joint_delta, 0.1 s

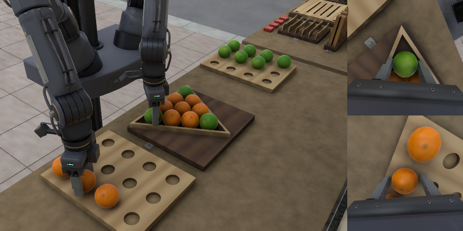R joints 30 35 -4 99 -24 37 -45, 413 -434 44, 0 0 -100, -51 86 0, 70. L joints -48 62 -7 95 -14 38 106, 370 -110 49, 0 0 -100, -77 64 0, 56. Torso joints 542. Base. Camera 952 -806 701, -48 66 -58, 79 61 3

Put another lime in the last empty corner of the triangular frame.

R503500502499502500497483 L500500500499500501500514 B500500500
